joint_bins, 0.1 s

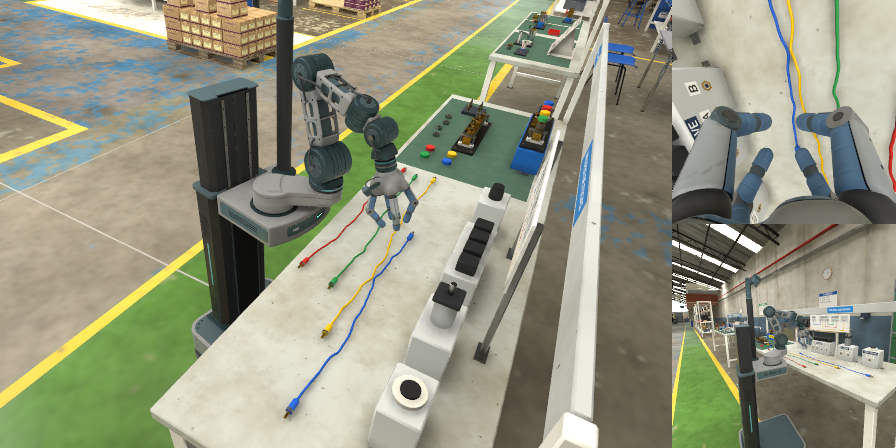R joints -41 50 -28 141 -7 49 -136, 451 100 138, 31 4 -95, -66 73 -19, 50, tips 0 -34 157, 34 0 157, 0 35 158, -34 0 157. Torso joints 585. Base. Camera 919 -820 866, -47 65 -60, 77 64 8

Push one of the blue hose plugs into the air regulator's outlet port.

125 114 153 113 133 133 129 81 128 128 128 128 128 128 128 128 128 128 128 128 128 128 128 128
